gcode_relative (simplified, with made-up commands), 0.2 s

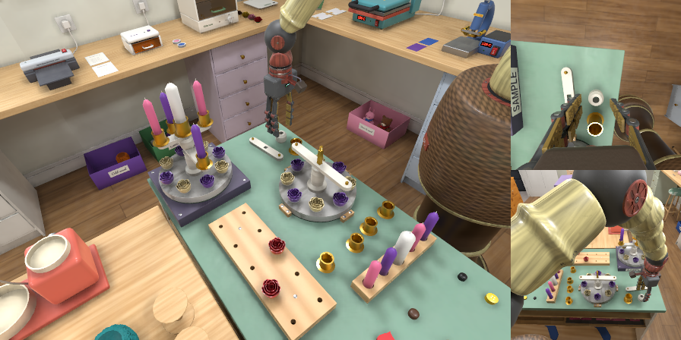R 646 43 69, 0 0 -100, -52 -85 0, 59. Camera 468 812 639, 25 -67 -70, -96 -28 -7

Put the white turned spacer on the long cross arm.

G91 G1 X0.5 Y-1.2 Z-2.7 A0.1 B0.2 C0.2 S59.2
